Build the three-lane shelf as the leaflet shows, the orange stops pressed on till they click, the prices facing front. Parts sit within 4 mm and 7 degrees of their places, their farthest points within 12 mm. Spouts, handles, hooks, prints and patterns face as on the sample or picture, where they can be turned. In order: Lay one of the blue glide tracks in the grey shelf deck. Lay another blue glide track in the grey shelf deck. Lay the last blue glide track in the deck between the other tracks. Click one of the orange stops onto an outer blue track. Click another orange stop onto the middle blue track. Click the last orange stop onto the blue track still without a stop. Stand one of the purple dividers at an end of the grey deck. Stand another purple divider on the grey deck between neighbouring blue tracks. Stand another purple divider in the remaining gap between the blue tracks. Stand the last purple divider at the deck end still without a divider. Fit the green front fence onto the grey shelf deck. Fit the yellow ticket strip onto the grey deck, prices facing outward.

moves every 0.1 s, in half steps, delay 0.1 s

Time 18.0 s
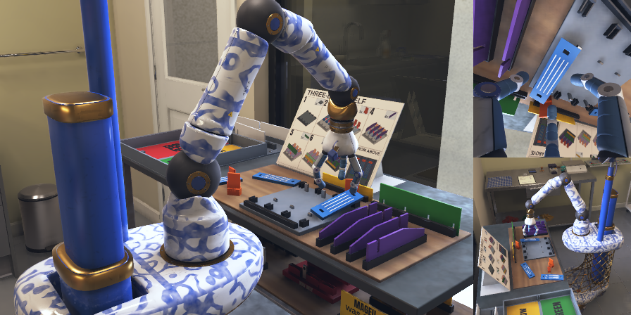C517 R564610560500599515440488579074t500451647i537522647m463522647e512505506

R503516504515500508500
R500518500511500506500
R500518500508500503500i501500500
R500516502504500501500
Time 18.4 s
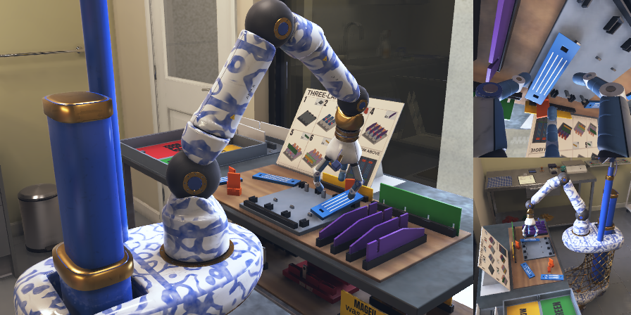C517 R564614561493596527440474576076t500453647i539523647m461523647e517507502

R500512500502500502500
R500508500
R500504500
hold
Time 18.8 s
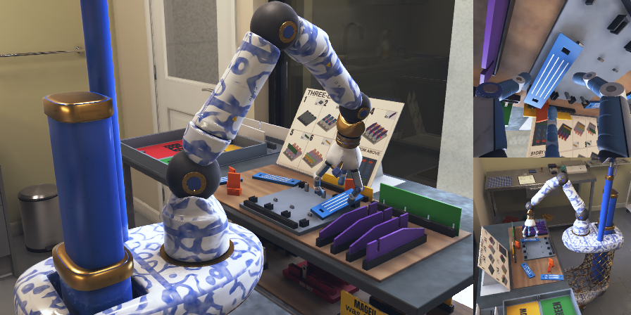C517 R564617561492595529440472575076t500453647i540523647m461523647e518508502

hold
hold
R498504500
R498508502
R497514505
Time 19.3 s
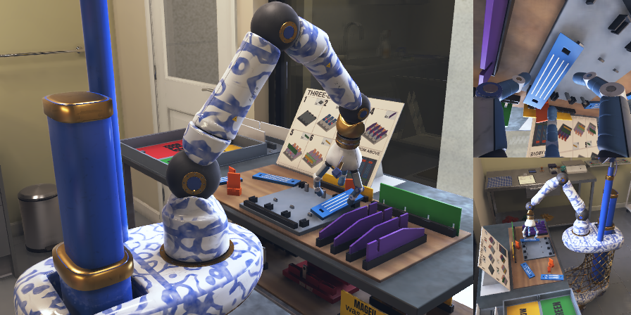C517 R564617562492595529440472575076t500453647i540523647m461523647e519508502

R497518507500498500500
R497522507
R499522506
R499516504
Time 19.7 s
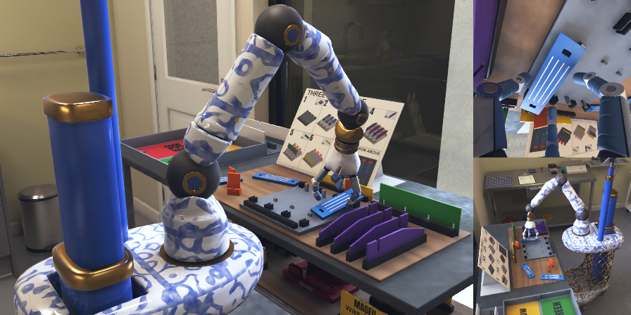C517 R563621563492595529440472575076t500453647i540523647m461523647e521510504

R499512504
hold
hold
hold
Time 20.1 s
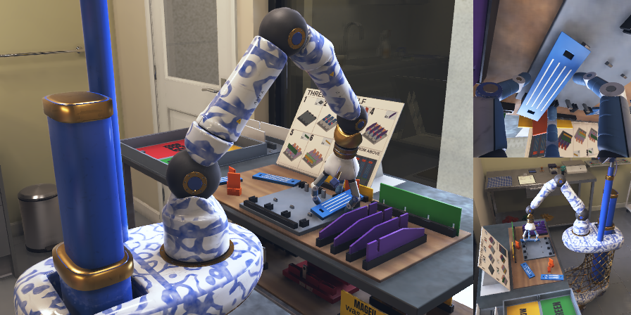C517 R563624564492595529440472575076t500453647i540523647m461523647e522510504

Rt500510500
Rt500517500
Rt500517500
Rt500514499
Rt500518497
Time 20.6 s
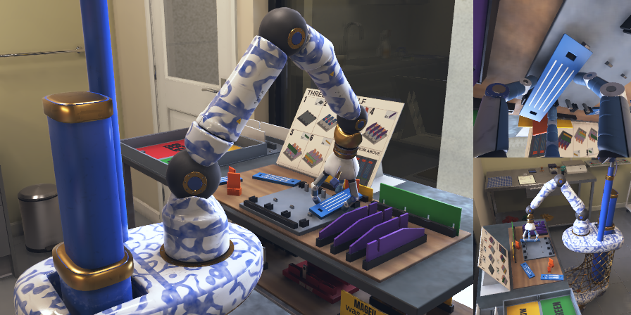C517 R563624564492595529440472575069t500466647i540524647m461524647e522510504

Rt500520496
Rt500521494
Rt500521492i499495500
Rt500520490
